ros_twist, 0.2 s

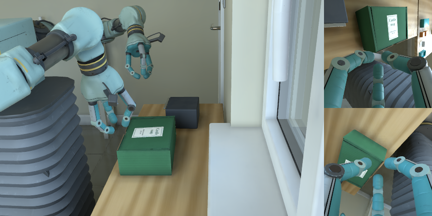R 432 -174 979, 12 23 -97, -99 -2 -12, 25, tips 0 -21 147, 18 10 147, -18 11 147. L 421 203 979, 21 -68 -71, 38 -61 70, 14, tips 0 15 147, 13 -8 147, -13 -7 147. Base. Camera 664 -864 1319, -16 90 -40, 99 14 -7

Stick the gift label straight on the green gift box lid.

right_twist: {linear: {x: -0.004, y: -0.019, z: 0.006}, angular: {x: 0.02, y: -0.01, z: 0.00}}
right_gripper: {position: 0.025}
right_thumb: {thumb_x: 0.000, thumb_y: 0.000, thumb_z: 0.000}
right_index: {index_x: 0.000, index_y: 0.000, index_z: 0.000}
right_middle: {middle_x: 0.000, middle_y: 0.000, middle_z: 0.000}
left_twist: {linear: {x: -0.001, y: -0.006, z: 0.002}, angular: {x: 0.00, y: 0.00, z: 0.00}}
left_gripper: {position: 0.014}
left_thumb: {thumb_x: 0.000, thumb_y: 0.000, thumb_z: 0.000}
left_index: {index_x: 0.000, index_y: 0.000, index_z: 0.000}
left_middle: {middle_x: 0.000, middle_y: 0.000, middle_z: 0.000}
cmd_vel: {linear: {x: 0.000, y: 0.000}, angular: {z: 0.00}}
